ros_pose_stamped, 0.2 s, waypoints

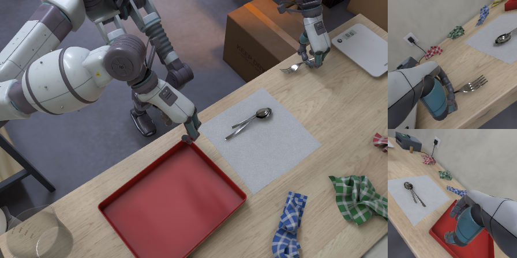R 669 -234 1006, 0 0 -100, 94 34 0, 44, tips 22 26 153, 30 90 155, 6 90 154. L 645 328 872, 0 0 -100, -100 9 0, 0, tips 25 -46 133, 28 -66 135, 9 -55 80. Base. Camera 1069 -467 1790, -41 29 -87, 58 82 0
right_pose: {position: {x: 0.6686, y: -0.2342, z: 1.0058}, orientation: {x: 0.573, y: 0.820, z: 0.002, w: 0.000}}
right_gripper: {position: 0.0440}
right_thumb: {thumb_x: 0.0216, thumb_y: 0.0257, thumb_z: 0.1534}
right_index: {index_x: 0.0297, index_y: 0.0904, index_z: 0.1547}
right_middle: {middle_x: 0.0060, middle_y: 0.0899, middle_z: 0.1544}
left_pose: {position: {x: 0.6448, y: 0.3278, z: 0.8718}, orientation: {x: -0.674, y: 0.739, z: -0.001, w: 0.002}}
left_gripper: {position: 0.0000}
left_thumb: {thumb_x: 0.0245, thumb_y: -0.0462, thumb_z: 0.1328}
left_index: {index_x: 0.0277, index_y: -0.0663, index_z: 0.1350}
left_middle: {middle_x: 0.0086, middle_y: -0.0550, middle_z: 0.0803}
base: {forward: 0.0000, left: 0.0000, turn_left: 0.000}

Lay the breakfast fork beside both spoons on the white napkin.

right_gripper: {position: 0.0442}
right_thumb: {thumb_x: 0.0216, thumb_y: 0.0260, thumb_z: 0.1534}
right_index: {index_x: 0.0297, index_y: 0.0897, index_z: 0.1548}
right_middle: {middle_x: 0.0060, middle_y: 0.0898, middle_z: 0.1545}
left_pose: {position: {x: 0.6458, y: 0.3237, z: 0.8828}, orientation: {x: -0.673, y: 0.739, z: 0.000, w: 0.002}}
left_thumb: {thumb_x: 0.0243, thumb_y: -0.0494, thumb_z: 0.1307}
left_index: {index_x: 0.0280, index_y: -0.0646, index_z: 0.1344}
left_middle: {middle_x: 0.0086, middle_y: -0.0549, middle_z: 0.0821}
